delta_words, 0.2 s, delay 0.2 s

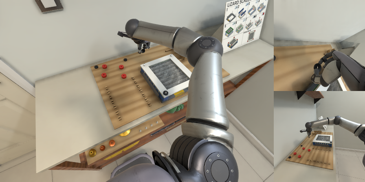R 35 430 572, 0 100 0, 60 0 80, 10, tips 14 23 91, 15 54 91, 5 37 55, -8 35 48. Base. Head -27 56. Camera 1415, 0 83 56, 100 0 0

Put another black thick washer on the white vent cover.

R right 105 cw 13 close 10t501503499i500497499m500500500r500500500 B500500500
